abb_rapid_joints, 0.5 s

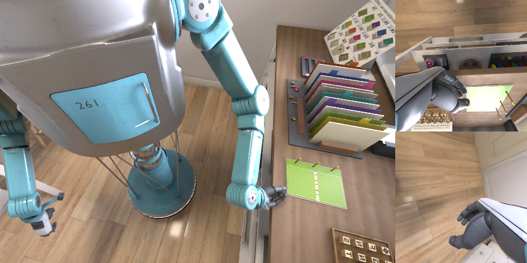R joints -23 18 7 81 2 -48 7, 145 -444 619, -51 -21 -84, 86 -24 -46, 40, tips 15 19 125, 21 74 125, 4 75 126. L joints 27 32 -50 78 -6 -92 -40, 414 432 806, 1 99 -13, -32 12 94, 12, tips 15 -34 124, 21 -60 125, 4 -61 125. Torso joints 378. Base. Camera 472 88 1464, -51 19 -84, 36 93 0
T_ROB_R: MoveAbsJ [-23.0,18.3,7.1,80.6,1.8,-48.3,6.8], vmax, fine, tool0;
T_ROB_R: g_MoveTo 40.0;
T_ROB_R: Set_thumb [14.9,19.4,124.6];
T_ROB_R: Set_index [21.1,74.2,125.3];
T_ROB_R: Set_middle [4.1,74.5,125.6];
T_ROB_L: MoveAbsJ [27.0,31.7,-50.4,77.6,-5.8,-91.6,-40.2], vmax, fine, tool0;
T_ROB_L: g_MoveTo 11.6;
T_ROB_L: Set_thumb [14.7,-33.7,124.1];
T_ROB_L: Set_index [20.5,-60.0,125.0];
T_ROB_L: Set_middle [4.3,-60.7,124.7];
Set_torso [377.9];
Set_base [0.0,0.0,0.0];

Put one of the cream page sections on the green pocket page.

T_ROB_R: MoveAbsJ [-22.9,18.3,7.1,80.3,1.8,-48.2,6.8], vmax, fine, tool0;
T_ROB_R: g_MoveTo 40.5;
T_ROB_R: Set_thumb [14.9,18.8,124.9];
T_ROB_R: Set_index [21.1,73.9,126.0];
T_ROB_R: Set_middle [4.2,74.7,125.6];
T_ROB_L: MoveAbsJ [23.2,28.4,-42.5,77.4,-11.8,-90.8,-45.1], vmax, fine, tool0;
T_ROB_L: g_MoveTo 11.8;
T_ROB_L: Set_thumb [14.2,-34.0,124.2];
T_ROB_L: Set_index [20.1,-59.6,125.0];
T_ROB_L: Set_middle [4.3,-60.6,124.7];
Set_base [0.0,0.2,0.0];
